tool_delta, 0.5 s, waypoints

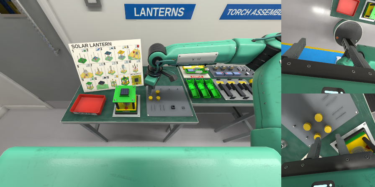R 63 406 343, 0 100 0, -47 0 -88, 38. L -466 -51 178, 0 100 0, 100 0 0, 110. Base. Head 0 52. Camera 513, 0 79 62, 100 0 0

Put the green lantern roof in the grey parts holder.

R450545423500500467528 L500500500500500500500 B500500501
